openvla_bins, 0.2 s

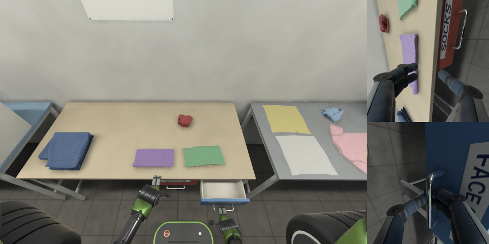R 241 563 960, 8 -12 99, -8 -99 -11, 0, tips 0 -2 141, 12 2 143, -12 2 143. L -150 361 882, 1 -14 99, -6 99 14, 40, tips 0 29 146, 12 -28 147, -12 -28 146. Base. Head 0 52. Camera 1762, 0 -62 -78

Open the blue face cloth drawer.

128 131 126 126 127 129 0 128 128 128 128 128 128 128 128 128 128 128 128 128 128 128 81 128 128 128 128 128 128 128 128 128 128 128 128 128 128
